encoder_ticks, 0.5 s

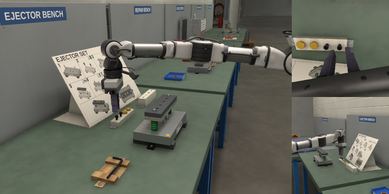R joints -16 94 -87 43 -88 96 -149, 787 421 71, -2 0 -100, -47 88 1, 23. Torso joints 611. Base. Camera 158 1130 435, 54 -78 -32, -83 -56 -2
1866,3123,1056,2534,1043,3137,351,23,611,0,0,2048

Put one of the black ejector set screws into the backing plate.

1874,3109,1051,2547,1039,3124,356,21,611,0,0,2048
